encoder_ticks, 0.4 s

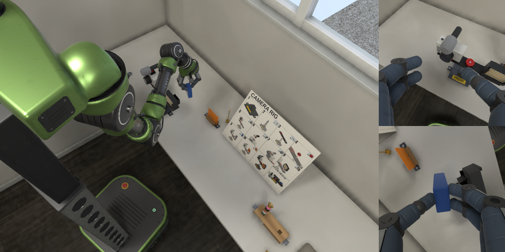R joints -22 16 94 -34 -88 -127, 572 -92 1087, -2 -2 -100, -79 61 1, 14, tips 0 -15 144, 12 15 146, -12 16 146. L joints 0 -35 137 42 -57 70, 418 175 1141, 76 10 -64, 14 -99 0, 53, tips 0 36 146, 12 -35 146, -12 -35 147. Torso joints 838. Base. Camera -109 -628 2124, 42 32 -85, 62 -79 0
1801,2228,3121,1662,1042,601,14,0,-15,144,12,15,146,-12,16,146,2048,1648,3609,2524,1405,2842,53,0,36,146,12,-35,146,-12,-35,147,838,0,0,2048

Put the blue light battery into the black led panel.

1732,2216,3079,1708,1143,539,0,0,6,134,12,-5,137,-12,-4,137,2048,1648,3609,2524,1405,2842,54,0,36,146,12,-35,146,-12,-35,147,838,0,0,2048
